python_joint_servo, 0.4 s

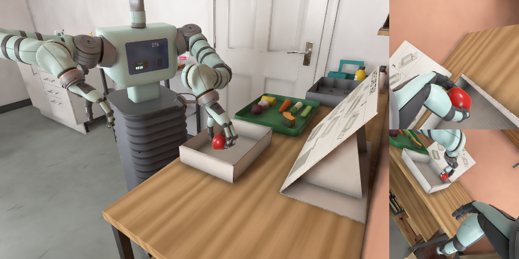R joints 57 104 -51 128 105 -52 30, 424 -303 1038, 0 0 -100, 87 50 0, 65, tips 13 0 105, 18 77 106, 4 78 105. L joints 72 9 -42 68 54 -113 100, 609 -18 955, -1 1 -100, -98 -22 0, 45, tips 13 -9 104, 18 -66 105, 4 -68 105. Torso joints 258. Base. Camera 1101 -407 1315, -76 47 -45, 54 84 -4
right.servo_j([1.001, 1.813, -0.882, 2.233, 1.836, -0.904, 0.527])
right.gripper.move(0.065)
right.move_thumb(0.013, 0.000, 0.105)
right.move_index(0.018, 0.077, 0.106)
right.move_middle(0.004, 0.078, 0.105)
left.servo_j([1.254, 0.151, -0.727, 1.182, 0.944, -1.964, 1.753])
left.gripper.move(0.045)
left.move_thumb(0.013, -0.009, 0.104)
left.move_index(0.018, -0.066, 0.105)
left.move_middle(0.004, -0.068, 0.105)
torso.move(0.258)
base.move(0.000, 0.000, 0.000)

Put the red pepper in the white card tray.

right.servo_j([1.000, 1.814, -0.883, 2.232, 1.838, -0.901, 0.524])
right.gripper.move(0.066)
right.move_index(0.018, 0.078, 0.106)
right.move_middle(0.003, 0.079, 0.106)
left.servo_j([1.214, 0.125, -0.796, 1.086, 0.839, -1.781, 1.703])
left.gripper.move(0.029)
left.move_thumb(0.013, -0.021, 0.103)
left.move_index(0.018, -0.061, 0.104)
left.move_middle(0.004, -0.063, 0.105)
